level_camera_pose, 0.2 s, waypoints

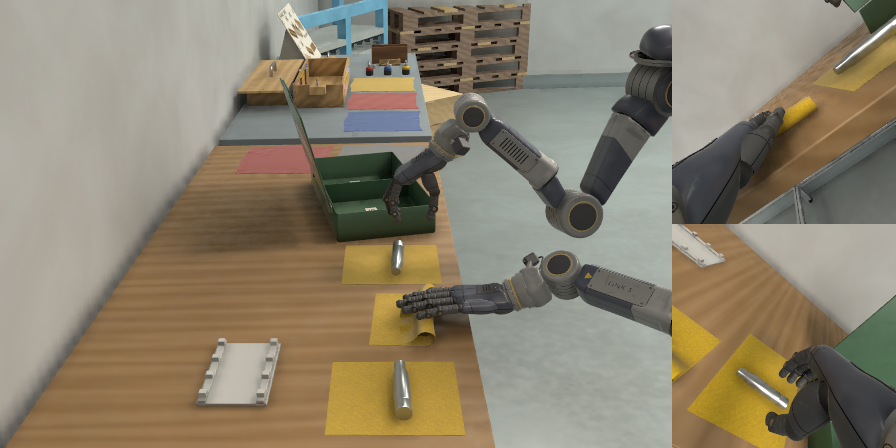R 137 590 1461, 1 100 0, -100 1 6, 50, tips 15 14 124, 21 79 126, 4 79 125, -12 80 122, -28 81 109. L 178 734 1230, -46 88 5, 88 47 -9, 30, tips 55 -104 75, 27 -143 97, 4 -154 102, -18 -145 98, -40 -123 85. Base. Camera 1542, -1 38 92, 100 4 0
R534648615501600500400501506050t500500500i500500500m500500500r500500500l500500500 L545684558454588505588547491030t500500500i500500500m500500500r500500500l500500500 B500500500

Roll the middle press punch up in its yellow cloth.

Rl501500500 Lr500501501
